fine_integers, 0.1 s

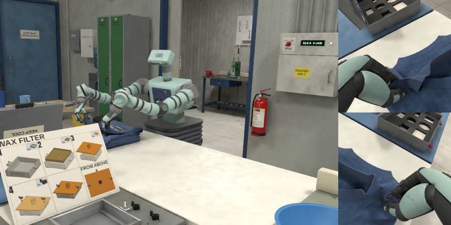R 715 -103 927, -28 37 -89, 96 2 -29, 1, tips 12 32 104, 16 45 105, 3 45 104. L 713 120 926, -26 -38 -89, -96 -2 29, 1, tips 13 -34 103, 17 -47 105, 3 -48 104. Base. Camera 1844 1622 1386, -73 -66 -19, -67 74 3
71494,-10342,92678,-19204,-18417,-851,55,1232,3184,10373,1625,4514,10475,339,4483,10402,71251,12014,92570,19525,-18116,913,74,1312,-3404,10330,1692,-4675,10503,345,-4800,10432,0,0,0

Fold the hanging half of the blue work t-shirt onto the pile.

72467,-10385,92374,-19345,-18718,-1289,0,1510,4907,9661,1632,3373,9987,339,4119,10215,72237,12051,92267,19648,-18402,1382,0,1506,-4855,9681,1718,-3548,9980,365,-4405,10234,6,0,1
